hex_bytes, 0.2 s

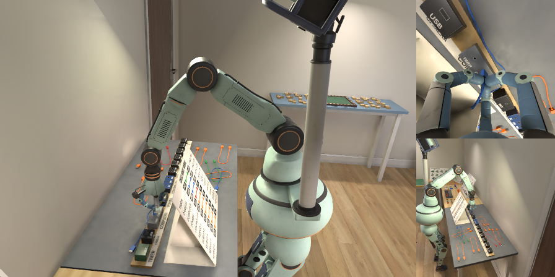R -189 778 1021, 0 100 0, -42 0 91, 5, tips 0 -12 130, 7 4 129, -9 6 130. Base. Camera 843, 2 41 91, 100 -4 0

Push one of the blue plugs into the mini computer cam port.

802802767800800800CB18007B68148548328107BA82C811800800800
